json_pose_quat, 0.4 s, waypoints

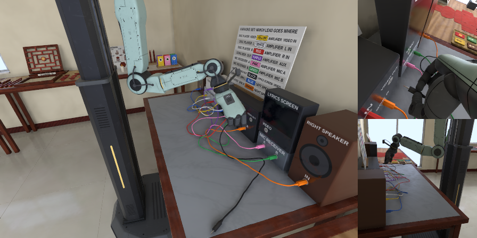R 442 -193 899, 27 24 -93, 9 -97 -22, 0, tips 24 44 128, 25 68 129, 8 54 75, -14 52 67. Base. Camera 100 -817 1310, 12 87 -49, 98 -17 -6
{"arm": {"position": [0.442, -0.193, 0.899], "rotation": [0.116, -0.983, -0.030, -0.139], "gripper": 0.000, "thumb": [0.024, 0.044, 0.128], "index": [0.025, 0.068, 0.129], "middle": [0.008, 0.054, 0.075], "ring": [-0.014, 0.052, 0.067]}, "base": [0.000, 0.000, 0.000]}

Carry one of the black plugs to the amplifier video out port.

{"arm": {"position": [0.463, -0.191, 0.896], "rotation": [0.117, -0.982, -0.048, -0.139], "thumb": [0.025, 0.050, 0.125], "index": [0.026, 0.062, 0.126]}}
